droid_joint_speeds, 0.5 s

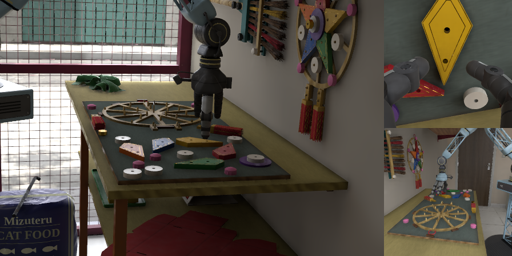R joints 38 35 10 107 -10 39 -66, 614 -322 64, 0 0 -100, 73 69 0, 47, tips 0 -36 176, 30 125 157, 0 34 178, -30 125 157. Torso joints 467. Base. Camera -670 -1577 517, 68 69 -25, 72 -69 5

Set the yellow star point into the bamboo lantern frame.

[-0.01, 0.09, -0.02, -0.01, -0.02, -0.08, 0.01, 0.69, 0.000, 0.000, 0.000, 0.000, 0.000, 0.000, 0.000, 0.000, 0.000, 0.000, 0.000, 0.000, 0.000, 0.000, 0.000, 0.000]
